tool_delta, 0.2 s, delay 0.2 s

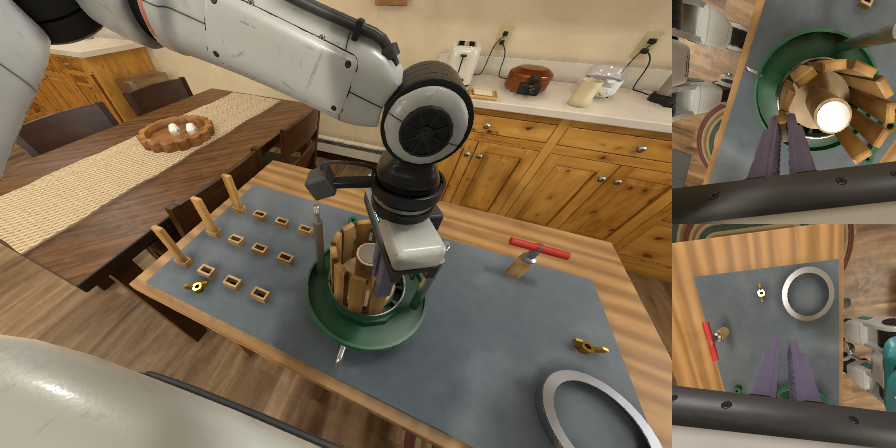R 406 207 118, 0 100 0, -62 0 -79, 12. L 71 329 188, 1 100 0, -13 0 99, 10. Base. Head 17 46. Camera 520, 0 72 70, 100 0 0

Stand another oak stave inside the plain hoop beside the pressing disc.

R500500500 L500500511500500500490
